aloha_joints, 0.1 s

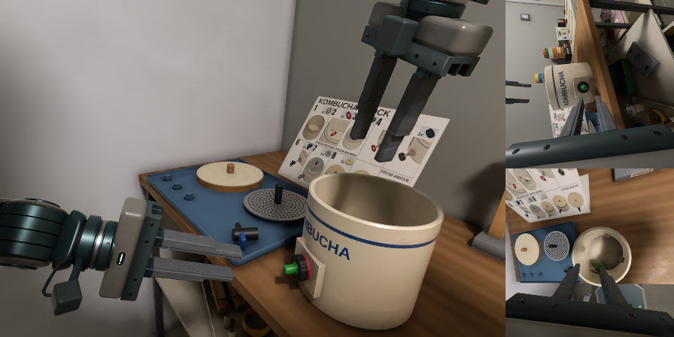R joints 69 23 -76 108 -113 85 -79, 573 15 260, 14 25 -96, -32 -90 -29, 48. L joints -28 25 -27 116 -38 -11 -42, 401 117 66, 85 -42 -30, -28 11 -95, 29. Torso joints 884. Base. Camera 174 -165 355, 64 68 -35, 74 -67 6
[-0.495, 0.434, -0.468, 2.028, -0.669, -0.185, -0.726, 0.22, 1.196, 0.393, -1.332, 1.880, -1.981, 1.479, -1.377, 0.38, 0.884, 0.000, 0.000, 0.000]

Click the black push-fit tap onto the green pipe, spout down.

[-0.322, 0.697, -0.683, 2.207, -0.366, -0.601, -0.788, 0.22, 1.086, 0.482, -1.285, 2.027, -2.121, 1.294, -1.344, 0.38, 0.884, 0.000, 0.000, 0.000]
